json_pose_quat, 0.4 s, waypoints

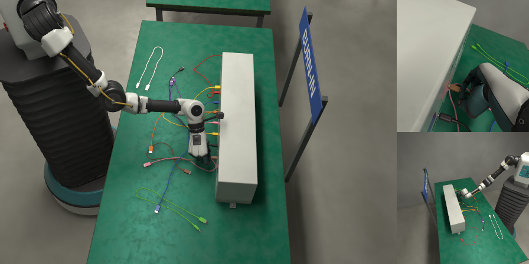R 412 -613 39, 28 -21 -94, -59 -81 0, 0, tips 16 37 107, 19 51 108, 6 45 64, -10 42 57, -22 41 52. Base. Camera -27 -1264 1344, 29 50 -82, 88 -47 3
{"arm": {"position": [0.412, -0.613, 0.039], "rotation": [0.056, 0.936, -0.304, 0.168], "gripper": 0.000, "thumb": [0.016, 0.037, 0.107], "index": [0.019, 0.051, 0.108], "middle": [0.006, 0.045, 0.064], "ring": [-0.010, 0.042, 0.057], "little": [-0.022, 0.041, 0.052]}, "base": [0.000, 0.000, 0.000]}

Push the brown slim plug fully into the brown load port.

{"arm": {"position": [0.410, -0.612, 0.037], "rotation": [0.054, 0.937, -0.302, 0.168], "thumb": [0.017, 0.033, 0.107], "index": [0.018, 0.061, 0.107], "middle": [0.006, 0.043, 0.072], "ring": [-0.010, 0.041, 0.063], "little": [-0.021, 0.040, 0.056]}, "base": [0.000, 0.001, 0.000]}
